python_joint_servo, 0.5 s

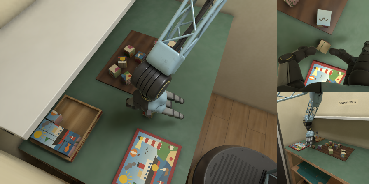R joints 22 67 52 113 -87 59 -126, 644 133 58, 9 -21 -97, -87 -50 3, 38, tips 0 -32 158, 30 125 156, 0 29 160, -30 124 158. Torso joints 615. Camera 482 459 738, 29 -45 -84, -83 -56 1
arm.servo_j([0.379, 1.162, 0.915, 1.969, -1.520, 1.034, -2.203])
arm.gripper.move(0.038)
arm.move_thumb(0.000, -0.032, 0.158)
arm.move_index(0.030, 0.125, 0.156)
arm.move_middle(0.000, 0.029, 0.160)
arm.move_ring(-0.030, 0.124, 0.158)
torso.move(0.615)

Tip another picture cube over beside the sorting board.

arm.servo_j([0.513, 1.207, 0.981, 1.926, -1.333, 0.932, -1.954])
arm.gripper.move(0.037)
arm.move_index(0.030, 0.125, 0.157)
arm.move_ring(-0.030, 0.124, 0.157)
